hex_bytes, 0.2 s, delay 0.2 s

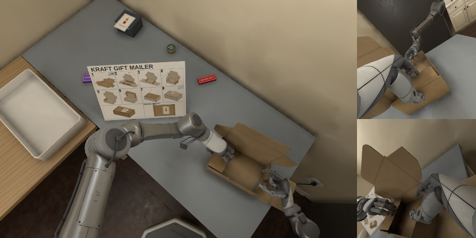R 351 953 87, -87 11 48, 49 11 87, 26, tips 14 22 132, 19 80 136, 7 48 68, -11 47 60. L 167 953 184, 25 96 -14, -83 28 48, 56, tips 13 -15 134, 25 -89 136, 6 -86 135, -11 -85 131. Base. Camera 1026, -1 93 35, 100 2 0

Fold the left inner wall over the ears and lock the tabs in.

800800800800800800B4380080080080080080080080080080080080080984684C85781380FAD78057EF7FC7FF80F80680080C80180080F800800800800
